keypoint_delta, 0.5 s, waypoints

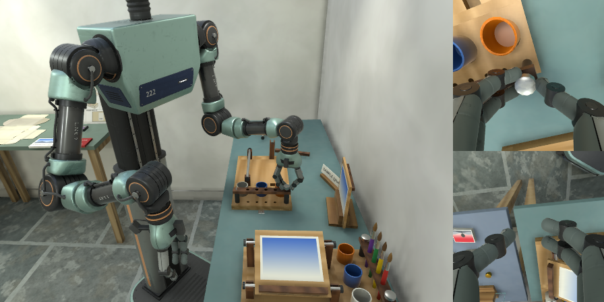R -155 574 497, 10 99 -5, 17 3 99, 29, tips 0 -24 146, 12 23 146, -12 23 146. L 187 665 925, 0 100 0, 90 0 -44, 15, tips 0 16 145, 12 -16 147, -12 -17 147. Base. Camera 767, -3 48 88, 100 6 0

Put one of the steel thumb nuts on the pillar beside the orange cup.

R500500500499500495500501504t500500500i500500500m500500500 L501496498511501505488501497t500505500i500495500m500495500 B500500500
